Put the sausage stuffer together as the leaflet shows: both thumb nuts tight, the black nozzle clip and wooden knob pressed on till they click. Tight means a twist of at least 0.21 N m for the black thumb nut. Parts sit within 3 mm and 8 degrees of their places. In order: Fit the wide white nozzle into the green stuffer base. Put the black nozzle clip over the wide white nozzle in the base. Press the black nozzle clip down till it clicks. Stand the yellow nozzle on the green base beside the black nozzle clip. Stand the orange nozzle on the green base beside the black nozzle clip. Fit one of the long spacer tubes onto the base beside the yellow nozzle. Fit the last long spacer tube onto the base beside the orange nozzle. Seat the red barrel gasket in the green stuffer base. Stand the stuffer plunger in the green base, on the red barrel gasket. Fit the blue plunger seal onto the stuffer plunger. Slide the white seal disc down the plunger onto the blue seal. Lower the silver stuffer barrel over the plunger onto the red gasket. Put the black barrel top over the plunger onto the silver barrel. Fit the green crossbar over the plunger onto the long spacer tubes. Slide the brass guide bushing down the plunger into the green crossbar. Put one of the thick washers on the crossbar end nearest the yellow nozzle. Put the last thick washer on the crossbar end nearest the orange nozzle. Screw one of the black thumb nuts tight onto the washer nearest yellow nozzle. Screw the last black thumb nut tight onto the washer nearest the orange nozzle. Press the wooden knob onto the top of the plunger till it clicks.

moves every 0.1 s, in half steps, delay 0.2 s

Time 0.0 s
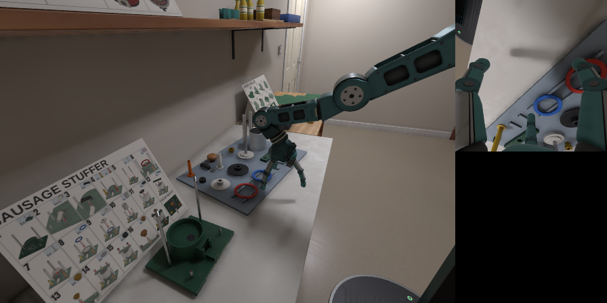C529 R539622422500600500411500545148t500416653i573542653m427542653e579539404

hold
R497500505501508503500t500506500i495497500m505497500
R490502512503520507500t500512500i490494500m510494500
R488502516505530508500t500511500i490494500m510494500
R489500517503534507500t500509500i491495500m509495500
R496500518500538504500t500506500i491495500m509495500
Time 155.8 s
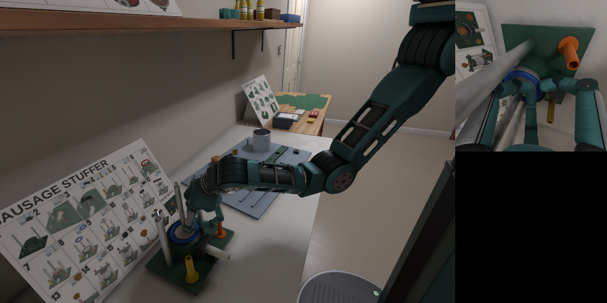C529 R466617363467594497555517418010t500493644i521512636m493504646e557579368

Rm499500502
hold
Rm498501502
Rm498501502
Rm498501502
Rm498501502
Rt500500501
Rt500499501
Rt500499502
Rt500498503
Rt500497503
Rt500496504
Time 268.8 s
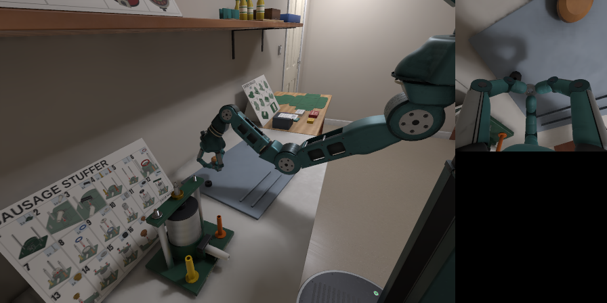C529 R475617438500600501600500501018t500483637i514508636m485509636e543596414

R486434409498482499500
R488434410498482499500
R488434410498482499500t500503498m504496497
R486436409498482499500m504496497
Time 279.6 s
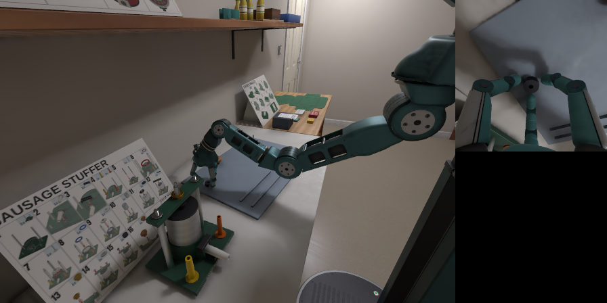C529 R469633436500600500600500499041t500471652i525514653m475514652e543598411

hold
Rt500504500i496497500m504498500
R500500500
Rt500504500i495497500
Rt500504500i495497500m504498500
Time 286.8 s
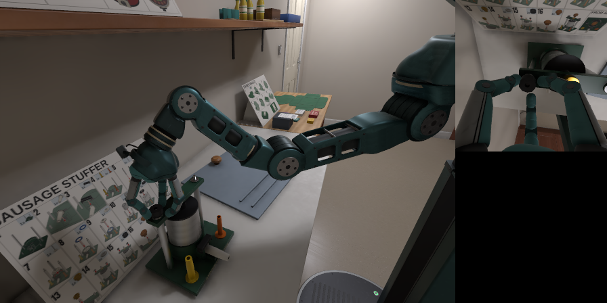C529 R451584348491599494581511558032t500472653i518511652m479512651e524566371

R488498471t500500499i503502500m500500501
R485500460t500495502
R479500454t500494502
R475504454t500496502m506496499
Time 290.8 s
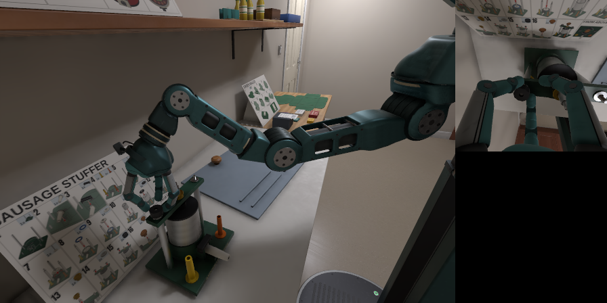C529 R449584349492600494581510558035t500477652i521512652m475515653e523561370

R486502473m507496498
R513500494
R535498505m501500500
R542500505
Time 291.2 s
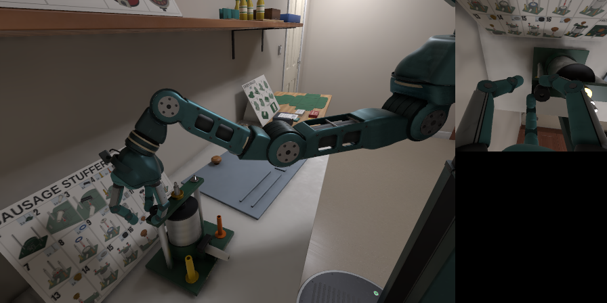C529 R446585341492600494581510558032t500476652i521512652m479512652e523559366

R542502500
R543500496i496497499
R528500504i495497499
R502500515
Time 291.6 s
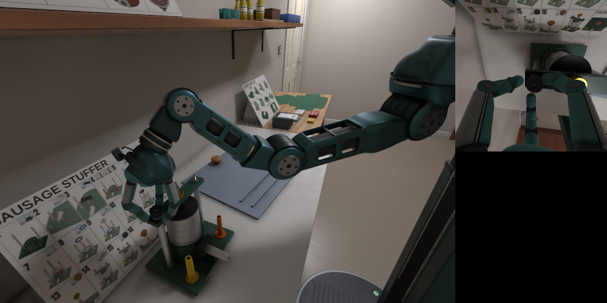C529 R453585343491599494581511558035t500476652i525514653m479512652e525569366

R482500529i499499500
R476500535
R474500541i501500500
R479500546
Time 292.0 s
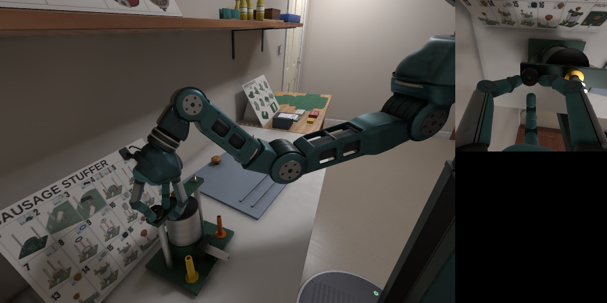C529 R454584344492599493580511558034t500472654i521512652m479512652e525568369

R482500529t500506498
R485498498t500505498
R487498468t500501499
R486500458t500499500
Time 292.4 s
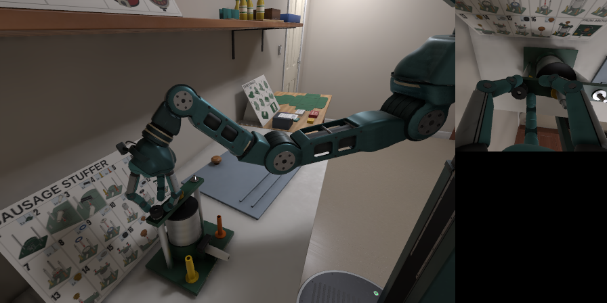C529 R449585351492599494581510558032t500476652i521512652m479512652e523564372

R479500454m502499500
R474504458
R479502473m507496498
R492500490
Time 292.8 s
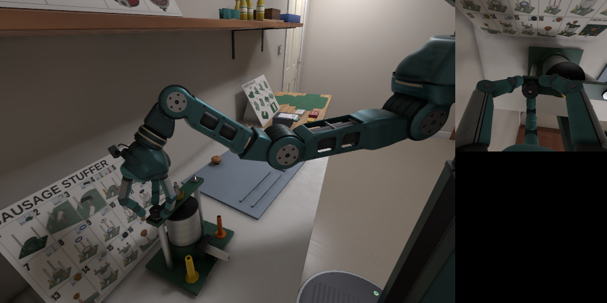C529 R447584344492600494581510558036t500475652i521512652m474515654e523558367

Rm501499499
Rm499500500
hold
R506502499
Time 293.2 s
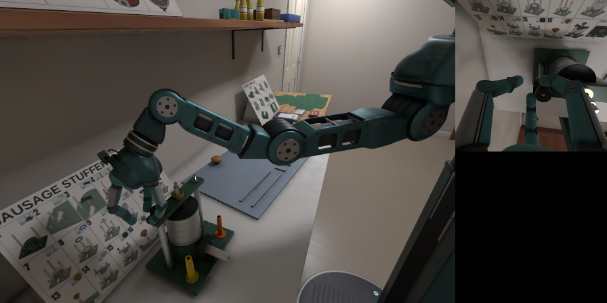C529 R445584341492599494581510558032t500475652i521512652m480512652e523556366

R519502503
R535500505
R541500507
R544500502
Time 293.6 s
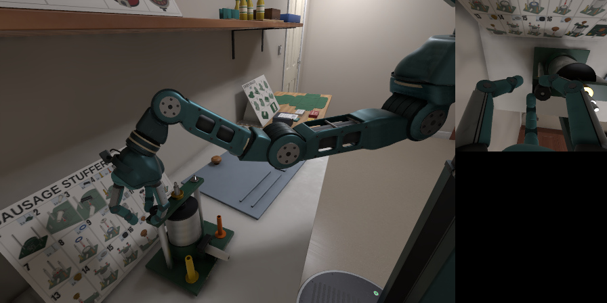C529 R447585342491599494581511558033t500475652i522513653m479512652e524562367

R544500497i496498499
R529498502i495497499
R502500515
R482500529i499500500
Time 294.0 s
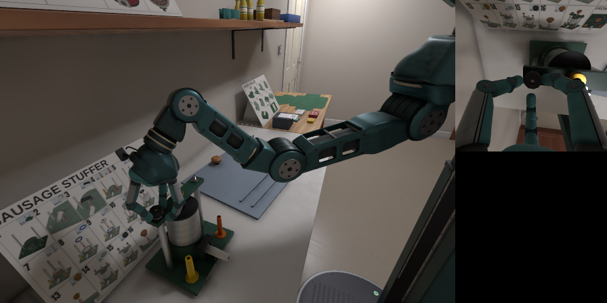C529 R456585342491599494581511558034t500475652i523513653m479512652e526571366

R476500535
R474502541
R477502544t500506499
R482500529
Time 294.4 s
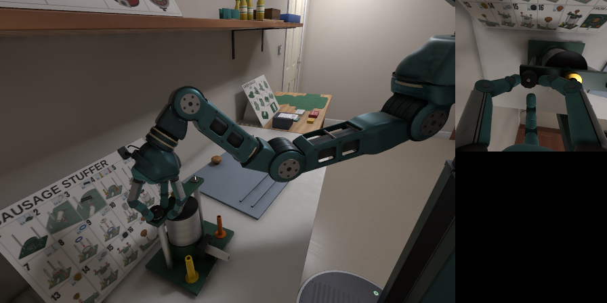C529 R453584346492599494580511558036t500470653i521512652m479512652e524567370

R485498498t500506499
R486498470t500501500
R483500459t500499500
R478500456
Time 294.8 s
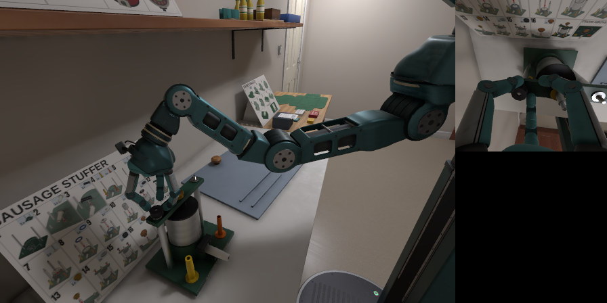C529 R449585350492600494581510558032t500477652i521512652m478513652e523563371

R476502459m506496499
R488502474m508496498
R513500491
R533500504m501499500
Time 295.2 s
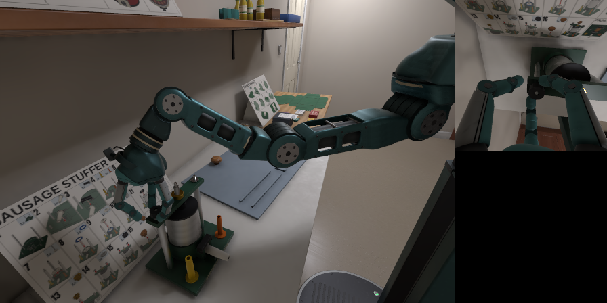C529 R446585342492600494581510558034t500475652i521512652m477513653e523557367

R542500505
R544502502m499501500
R543500496
R529500502i495497498
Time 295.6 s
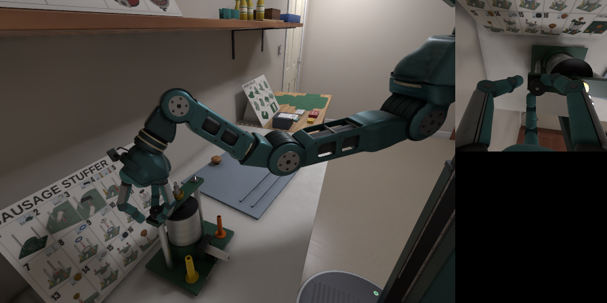C529 R451585343491599494581511558035t500475652i525514654m479512653e525567367

R502500515
R482500529i499499499
R476500535
R476500542i501501500
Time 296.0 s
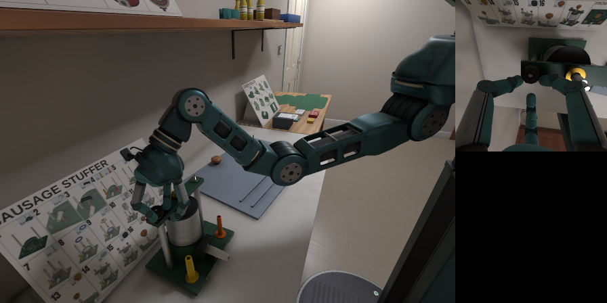C529 R455585343492599494581511558033t500474653i521512652m479512652e525569368

R477500544t500505499
R482500529t500507498
R486498496
R487498468t500501499
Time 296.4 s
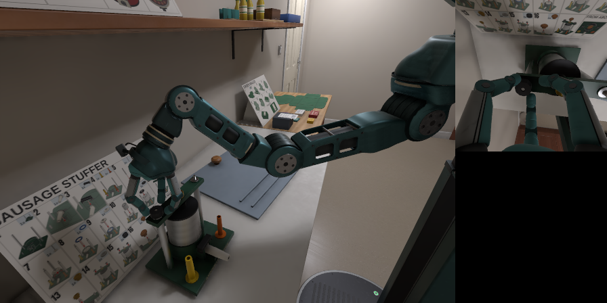C529 R450585351492599494581510558033t500474653i521512652m479512652e524565372

R485500460t500499500
R480500457
R476502459m506496499
R486502473m507496498
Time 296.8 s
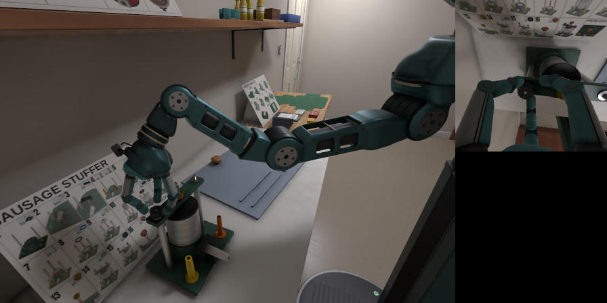C529 R448584346492600494581510558037t500476652i522512652m473516654e523560368

R513500491m505497499
R533500504m501499500
R541500507m499500500
R544502502i497498500
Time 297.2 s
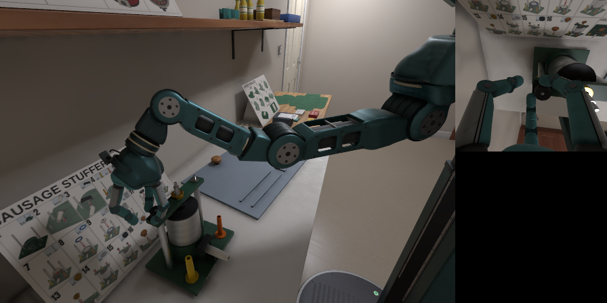C529 R447584341491599494581511558033t500476652i523513652m480512652e524562366

R543500496
R529500502i494497499
R504500517
R482500529i499499499
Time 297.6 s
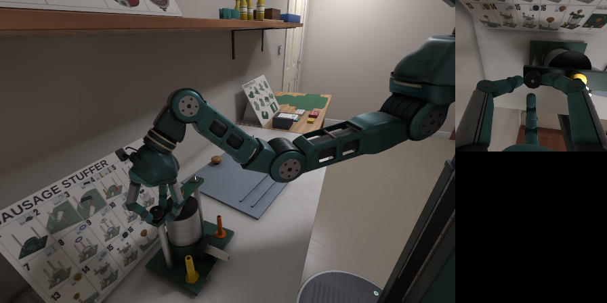C529 R455585342491599494581511558033t500476652i523513653m479512652e526571366

R474500533i501500500
R474500541
R477500547t500505499
R481500530
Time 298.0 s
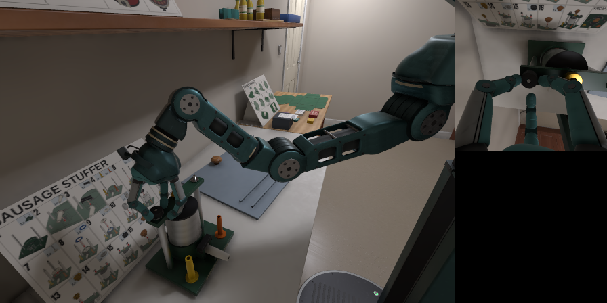C529 R452585346492599494581510558035t500471653i521512652m479512652e524567370

R486498496t500505499
R487498468t500501500
R486500458t500499500
R480500457
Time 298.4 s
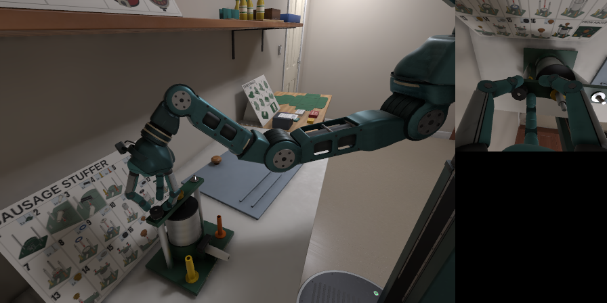C529 R449585350492600494581510558032t500476652i521512652m478513652e523563371

R476504459m506496499
R486502473m507496498
R513500491m506497498
R533498504m501499500
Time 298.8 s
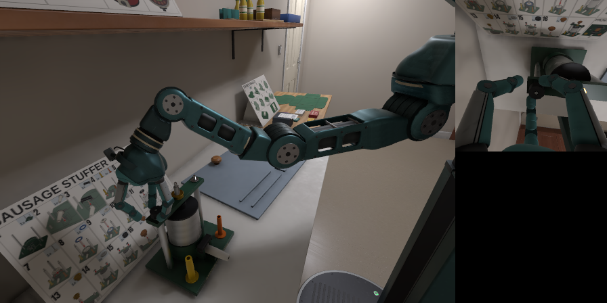C529 R446585342492600494581510558034t500475652i521512652m477513653e523557367

R541500507
R546502503m498501501
R546500498
R529498502i495497498
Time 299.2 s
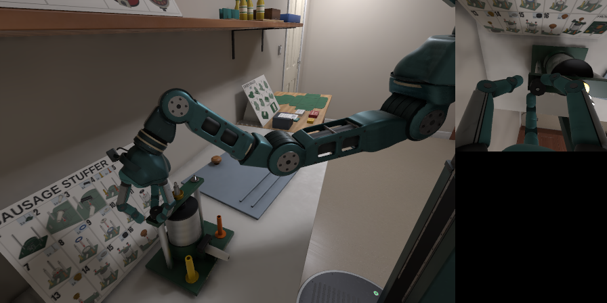C529 R451585343491599494581511558035t500475652i525515654m479512653e525567367

R502500515
R482502529i499499500
R476500535
R473500542
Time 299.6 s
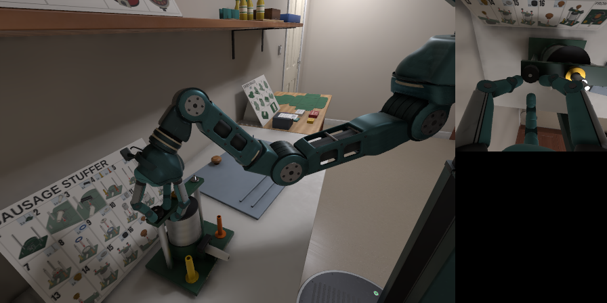C529 R455585343492599494581511558033t500474653i521512652m478512653e525569368

R473500551t500503499i501500500
R478502536t500506498
R484500499t500506499
R488498466t500501500
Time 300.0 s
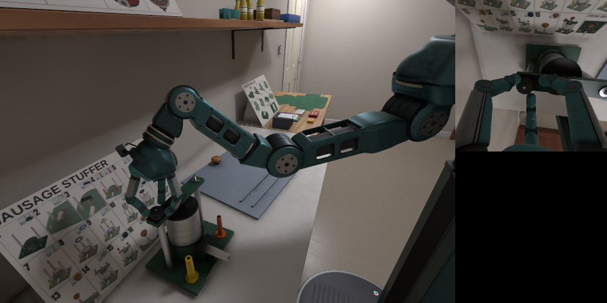C529 R450585351492599494581510558034t500473653i521512653m478512653e524565372

R487498457
R481498451
R473500441m502499499
R473502445m507496498
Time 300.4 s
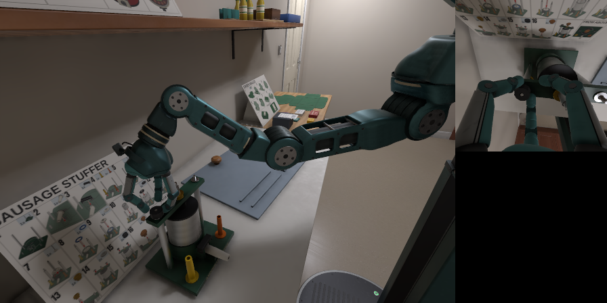C529 R449584349493600495581509558036t500476652i522512652m474515654e523560369

R485504474m509495497
R500500500m503498499
R503496514m501500500
Rm499501501
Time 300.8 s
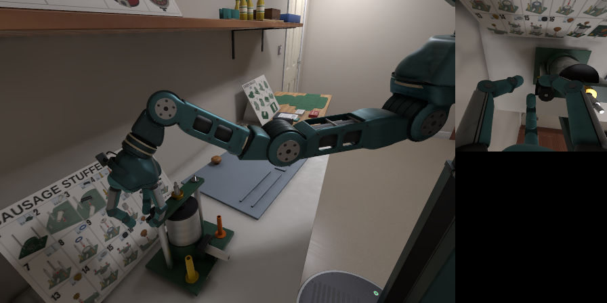C529 R445585339492600494581509558032t500476652i522512652m479512652e523556366

R506502501
R520502498
R532500501
R540498504
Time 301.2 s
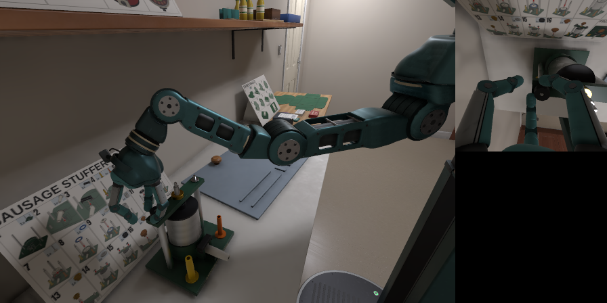C529 R446585341492599494581510558033t500476652i522512652m479512653e523560367

R547500504
R546500498i495497499
R527500503
R499500516
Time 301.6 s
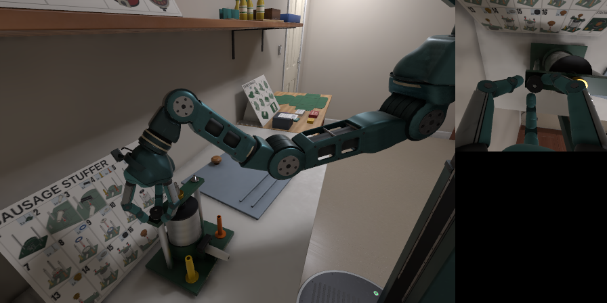C529 R454585343491599494581511558035t500476652i525514653m479512653e525570366

R482500529i499500500
R476500535
R472500544i501500500
R469500554
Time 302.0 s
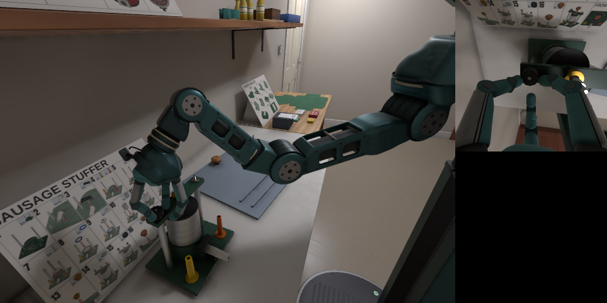C529 R455585344492599493580510559032t500475653i521512653m479512653e525569368

R473502540
R482500505t500506498
R488496471t500502500
R488498455t500501500
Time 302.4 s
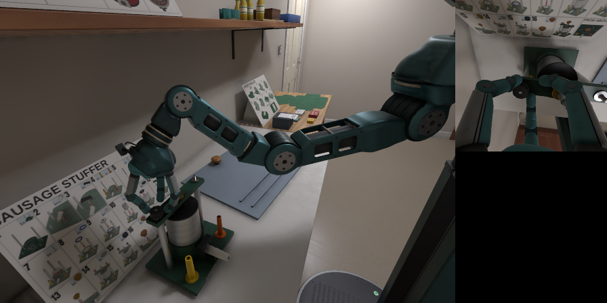C529 R449585352492599494581510558033t500475653i521512653m479512653e523564372

R484498447t500499500
R478498434
R483500437m500500499
R498502454
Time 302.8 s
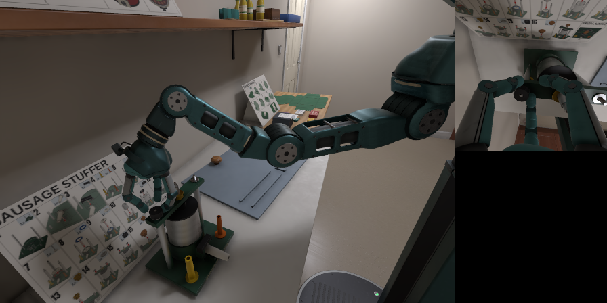C529 R448585349493600495581509558033t500476652i521512653m478513653e523559369

R515502476
R522500488m496502501
R519496488498494499500m494504503
R509494475500480496500m493504503
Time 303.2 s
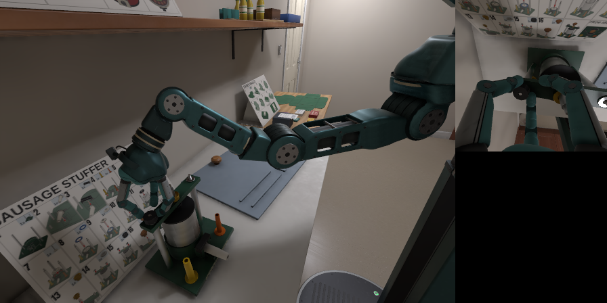C529 R449585347492600496581509558029t500475652i521512653m484510650e524564369

R502498475508468491500m495503502
R498500496509466489500m499500500
R498498511505474492500m501499499
R499498513502486497500
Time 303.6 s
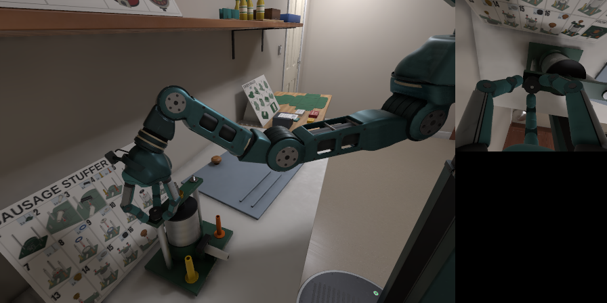C529 R451585343497600498570503571036t500475652i524514653m477514653e523555368

hold
hold
R499500497
R500500500
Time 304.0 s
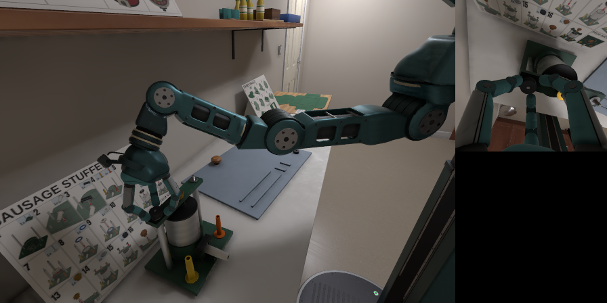C529 R450585345500600500563500577034t500474652i522513653m478513652e522551369

R500500500
R501500498
Ri495497500m504498500
R501500498
